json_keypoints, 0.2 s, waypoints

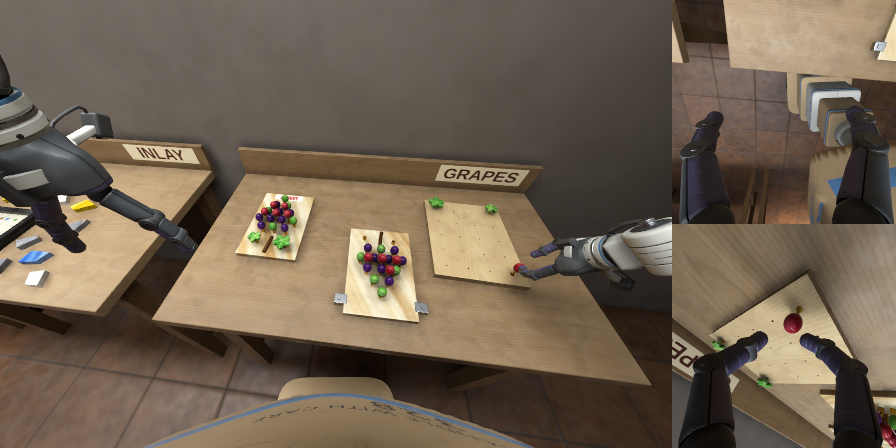R 389 -479 89, 45 -1 -89, -61 72 -32, 33, tips 0 -25 146, 0 25 147. L 274 269 321, 0 0 -100, 0 -100 0, 126, tips 0 75 146, 0 -74 147. Base. Camera 96 -2 558, 67 0 -75, -1 -100 0
{"right": {"points": [334.5, -477.6, 196.0, 405.2, -498.2, 97.6, 372.6, -459.6, 80.6], "thumb": [0.0, -25.3, 146.1], "index": [0.0, 24.6, 146.9]}, "left": {"points": [274.6, 268.9, 440.7, 274.4, 196.0, 320.6, 274.3, 342.1, 320.8], "thumb": [0.0, 74.6, 146.0], "index": [0.0, -74.0, 146.6]}, "base": [0.0, 0.0, 0.000]}

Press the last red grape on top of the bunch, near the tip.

{"right": {"points": [334.4, -476.4, 196.2, 405.4, -497.3, 98.0, 372.8, -458.7, 80.8], "thumb": [0.0, -25.0, 146.1], "index": [0.0, 24.0, 146.8]}, "left": {"points": [274.3, 269.0, 440.8, 274.1, 196.0, 320.8, 274.1, 342.1, 320.9]}, "base": [0.0, 0.1, 0.000]}
